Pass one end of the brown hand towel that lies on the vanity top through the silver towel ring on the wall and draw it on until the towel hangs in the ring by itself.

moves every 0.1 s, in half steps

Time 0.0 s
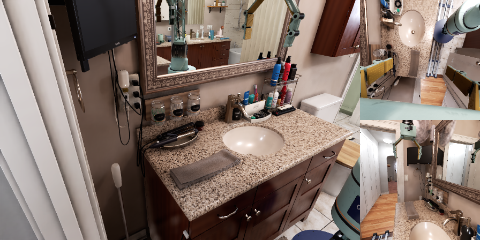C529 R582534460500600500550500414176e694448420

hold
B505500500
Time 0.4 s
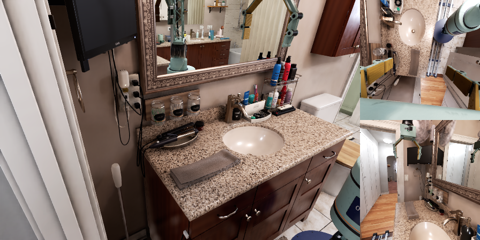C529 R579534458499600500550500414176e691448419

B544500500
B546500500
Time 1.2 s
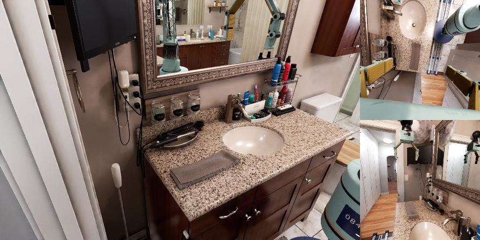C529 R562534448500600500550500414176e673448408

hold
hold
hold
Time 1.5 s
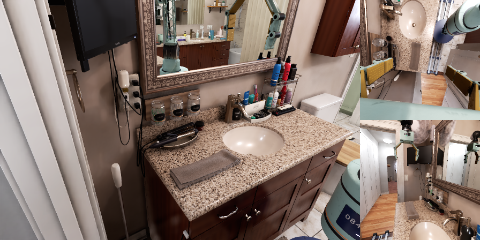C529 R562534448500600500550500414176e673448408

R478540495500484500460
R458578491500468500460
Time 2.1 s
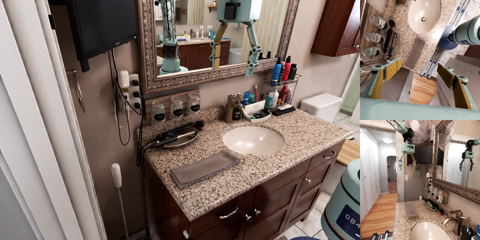C529 R549558445502600500576499435120e659452411

R450592489500462504460
R448592487500462504460
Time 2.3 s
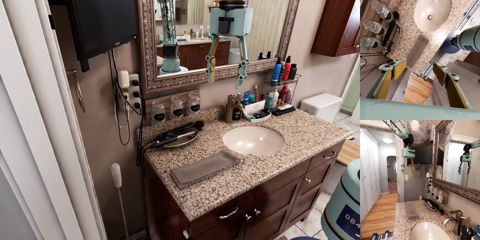C529 R543568444501600500584499446091e652454412

R446596487500462504500
R448592489500462504500
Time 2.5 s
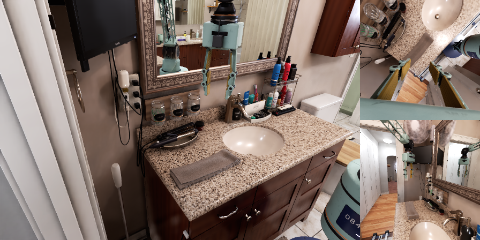C529 R538578443501600500591499459065e645457413

R448592489500462504500
R448594489500462504500
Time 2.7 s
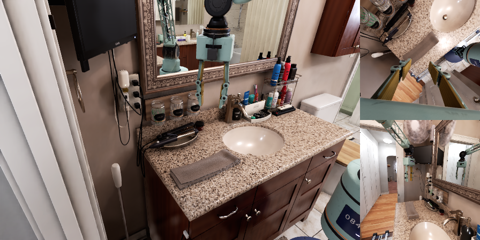C529 R532588442501600500596499472065e637460414

R450594489500462504500
R450594489500462504500
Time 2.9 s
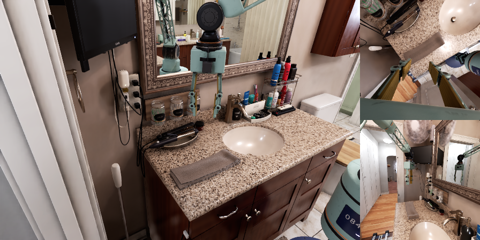C529 R527599440501600500599499487065e630464415

R448594487500462504500
R446594487500462504500
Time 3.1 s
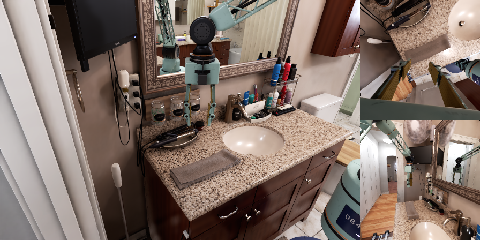C529 R521609439501600500600499501065e622469416

R448592489498462504500
R448592489498462504500
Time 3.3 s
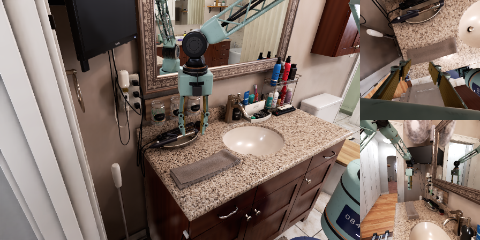C529 R515619438502600500599498515065e614474417

R448594489500462506500
R448592489500462506500
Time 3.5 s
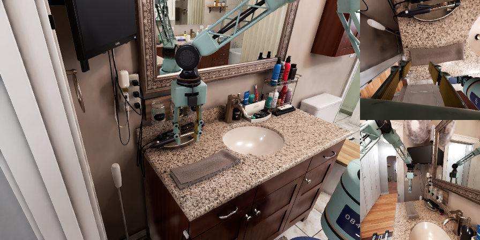C529 R510629437501600500596499529065e606480417

R456586491500468504500
R464582493500474504500
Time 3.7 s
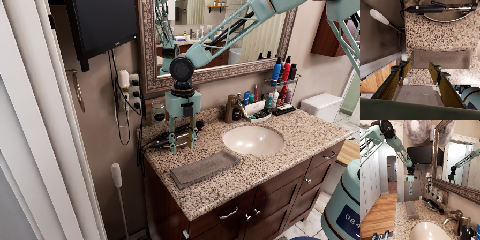C529 R505639436501600499591499541065e599486418

R478574495500484504500
R488562498500492504500
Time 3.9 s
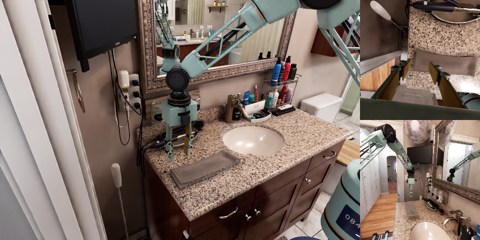C529 R502647435501600500588499547065e593491418

R496546500
R500532500500500504500
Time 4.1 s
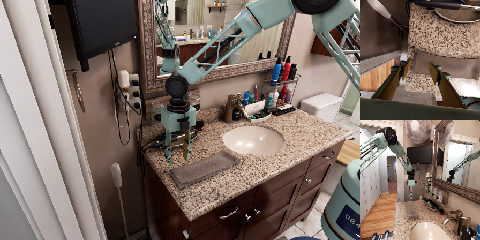C529 R502653435501600499587500549065e591493419

R500514500
R500504500
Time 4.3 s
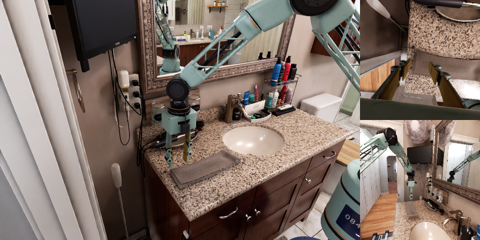C529 R502655435500600499587500548065e590493419

hold
hold
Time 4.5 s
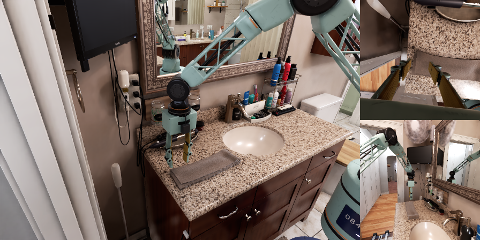C529 R502655435499600500588501548066e591493419

R500526496
R502552490500498500500
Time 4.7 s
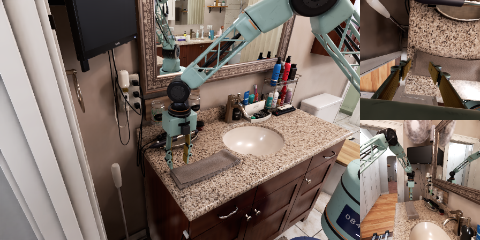C529 R502658435499600499587501548065e590494419

R502568486500496500500
R504562488500496500500
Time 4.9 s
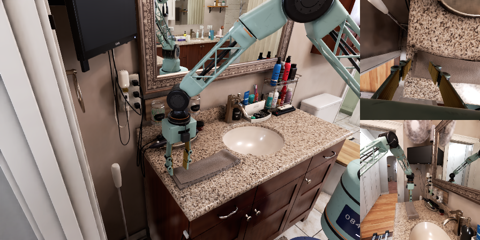C529 R502665433500600499587500550065e586498418

R504548492
R502536496
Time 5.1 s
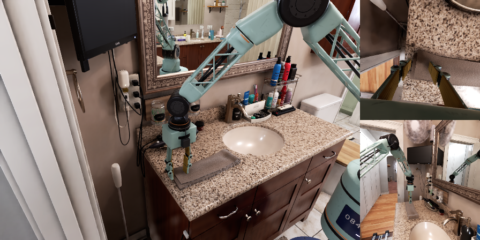C529 R503670432500600499586500550066e584500418

R500526498
R500520500
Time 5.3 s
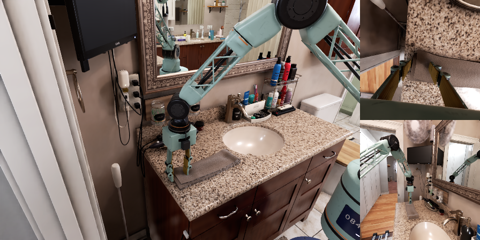C529 R503673432500600500586500550066e583502419

R500514500
hold
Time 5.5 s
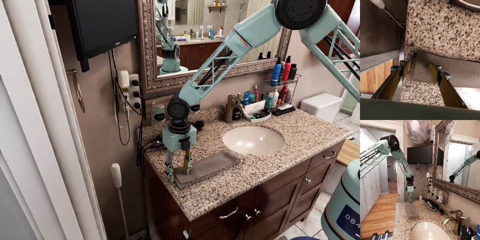C529 R503673432500600500586500550066e582502418

hold
hold
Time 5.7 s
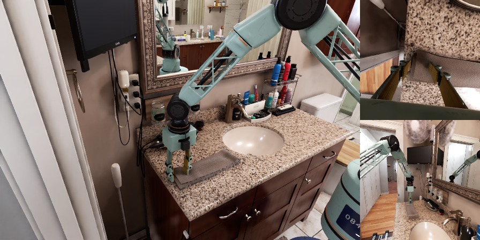C529 R503673432501600500586499550066e582502418

R484506490
R469502481
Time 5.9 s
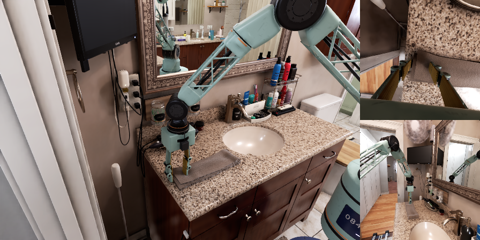C529 R501672431500600500586500550066e582503418

R463502475
R463502477
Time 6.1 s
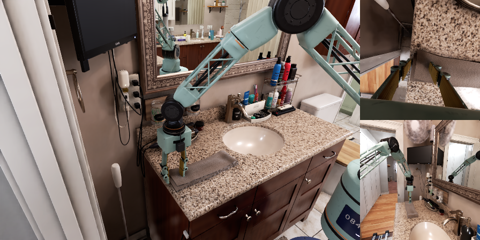C529 R497672429501600500586499550066e580505416

R463504479
R463504479
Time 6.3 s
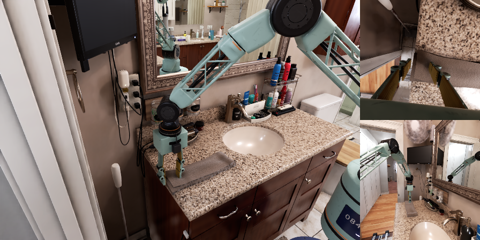C529 R493672427501600500586499550066e578506415

R463504477
R467504479498498504492
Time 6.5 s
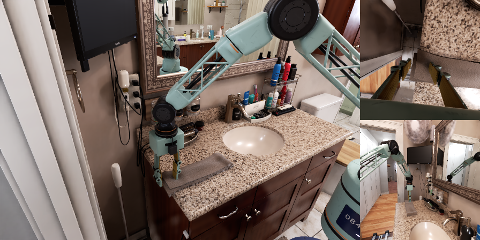C529 R490672425501600500586499550066e576509414

R486502490
R504502502498500502484
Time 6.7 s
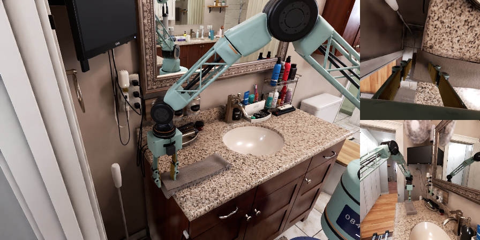C529 R489672424500600500586500551054e576509413

R510502508
R510504508498500502490
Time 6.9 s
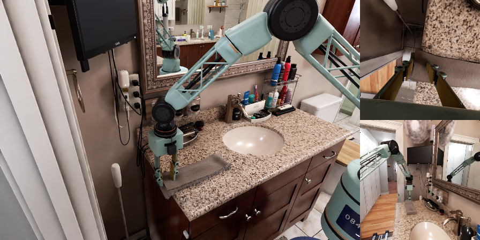C529 R490672425500600500586500551047e576509413

R512502508498500504500
R512502508498500504490
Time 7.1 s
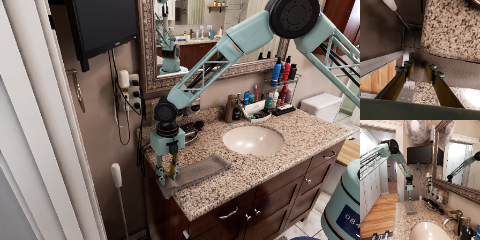C529 R491672425499600499586502551037e577508414

R512502506498500504490
R512504506500500502490
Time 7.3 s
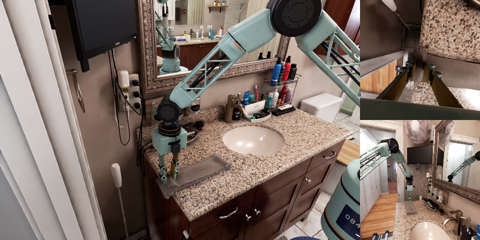C529 R492672426497600499586503551027e578506415

R512502506500500498490
R510500506500500498490
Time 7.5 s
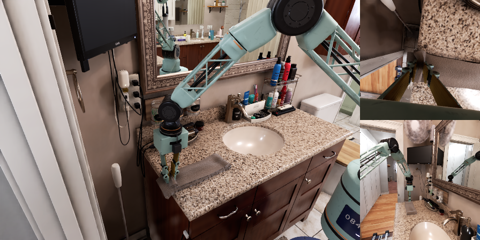C529 R493672427498600499586502551017e579506415

R508498506502500496490
R504496502502500496494
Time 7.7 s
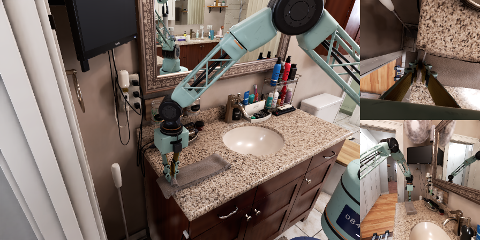C529 R494672427499600500586501551007e579505415

R500498500502500498495
R500496500
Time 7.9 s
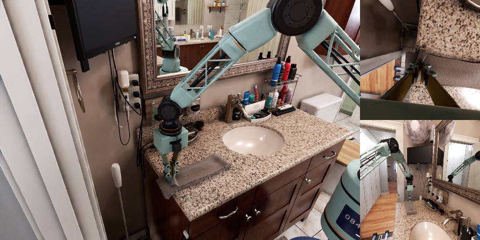C529 R494671427500600500586500551005e579506415

R500492500
R502488502
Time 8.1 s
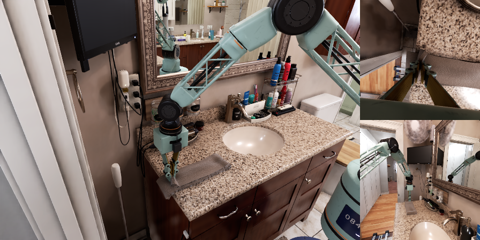C529 R494671427500600500586500551005e579505415

R514466508500498498490
R526442515
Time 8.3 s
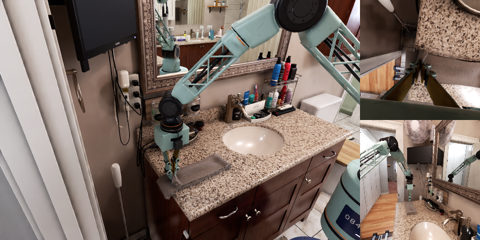C529 R496666428500600500586500551005e581503415

R535428519500498496500
R533434519502498496500
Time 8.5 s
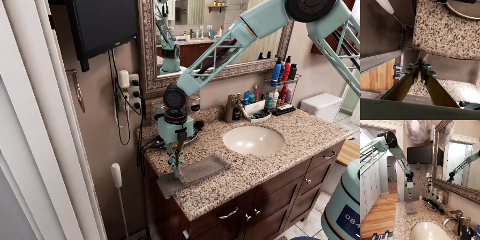C529 R499658430500600500585500552005e586497416

R520460511
hold
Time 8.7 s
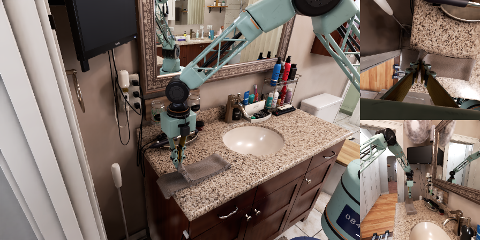C529 R501655431500600501585499552005e590494416

hold
R498502500500498498500
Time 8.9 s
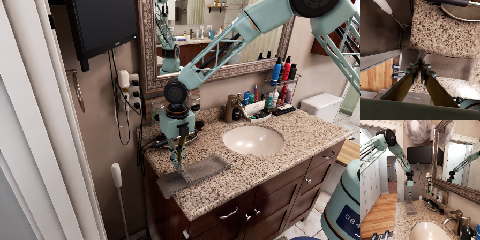C529 R501655431502600501585498552005e589494416

hold
hold
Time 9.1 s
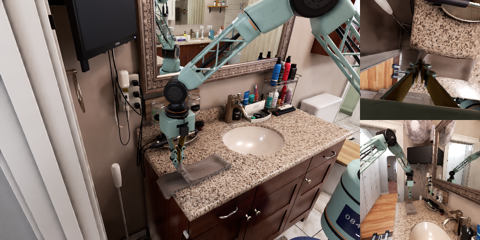C529 R501655431501600501585498553005e589494416

hold
hold
R528470515
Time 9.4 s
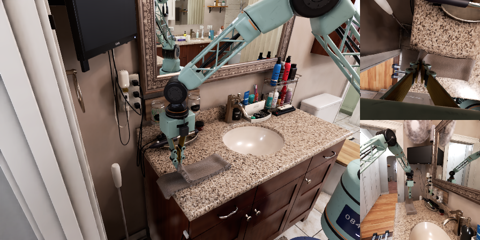C529 R501655431501600501585498553005e589494416

R559438530502500498500
R575418536502500498500
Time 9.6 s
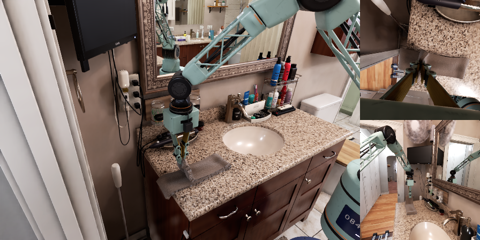C529 R507649434501600502585498553005e595489417

R571424536502500494500
R571428536
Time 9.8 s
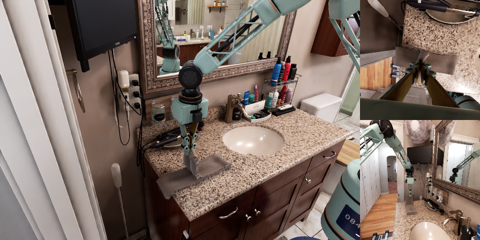C529 R515641438501600502585498553005e604481418

R569426534502500492500
R569426534502500492500
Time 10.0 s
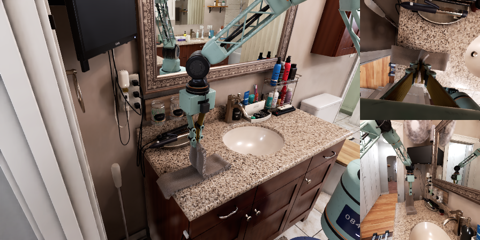C529 R522633442502600502585497552005e611476419

R569428536502500492500
R573432538502500492500
